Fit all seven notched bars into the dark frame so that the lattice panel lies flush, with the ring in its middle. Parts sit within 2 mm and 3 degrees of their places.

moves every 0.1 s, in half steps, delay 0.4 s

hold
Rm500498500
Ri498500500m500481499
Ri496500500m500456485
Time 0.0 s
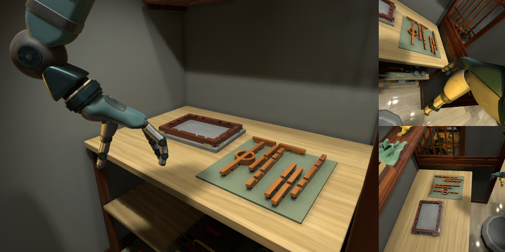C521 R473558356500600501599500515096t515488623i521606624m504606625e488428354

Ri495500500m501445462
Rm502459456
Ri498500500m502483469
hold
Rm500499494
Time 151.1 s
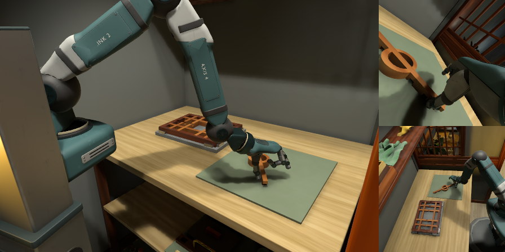C521 R566603413532595504594468509055t515499624i515595626m506544574e490480402

R539500505
R526498505
R509486502
R496476499
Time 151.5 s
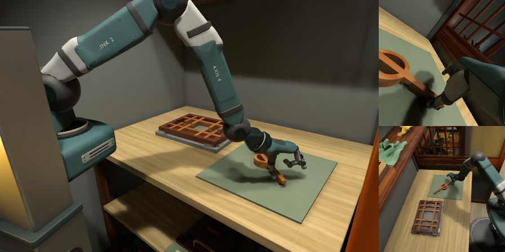C521 R578603413532595503594468508055t515499624i515595626m506544574e493484401

R493480498
hold
hold
R500500500
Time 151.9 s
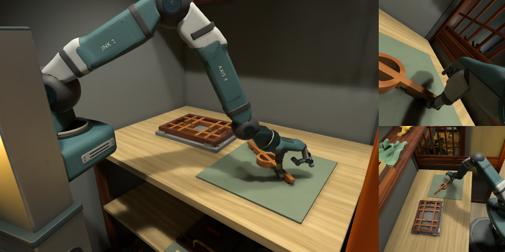C521 R582600414532595503594468509055t515499624i515595626m506544574e493485401

R498496501
R497480505505502503500
R495464512510506505500
R487462527517510509500
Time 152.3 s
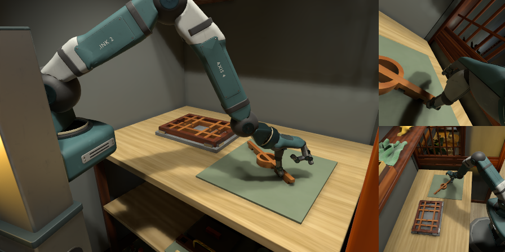C521 R582600414532595503594468509055t515499624i515595626m506544574e492484401

R479474542524512516500t500499500
R476488551529514519500
R474494554529516519500i500501500
R473502556529516519500
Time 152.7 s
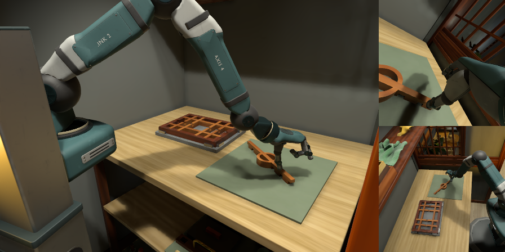C521 R581595415530595507595470504055t515499624i515595626m506544574e490481402

R473506556527518519500
R475512556527518519500
R478514551524518518500
R482514537517514516500
